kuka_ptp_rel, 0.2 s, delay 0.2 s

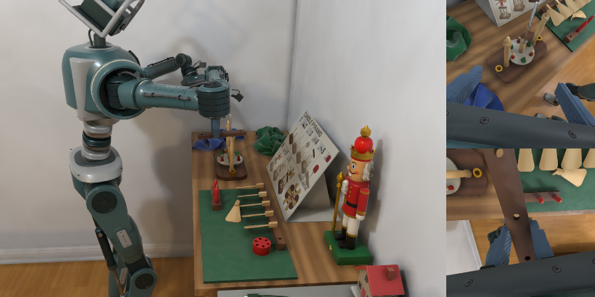R joints 96 56 -93 126 94 -90 79, 363 -202 252, 0 0 -100, -17 -99 0, 29. L joints 43 51 -36 111 88 -74 -28, 466 153 258, 21 -64 -74, -95 -32 0, 110. Torso joints 488. Base. Camera -176 -1421 773, 39 83 -40, 91 -42 1

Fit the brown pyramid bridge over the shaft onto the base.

R: PTP_REL {A1 1.48, A2 -8.08, A3 0.27, A4 -7.83, A5 1.36, A6 -0.31, A7 -15.74}
R: GRIP(0.9)
L: PTP_REL {A1 0.35, A2 0.00, A3 0.08, A4 0.11, A5 0.16, A6 -0.29, A7 0.28}
SET_torso({t1 -2.7})
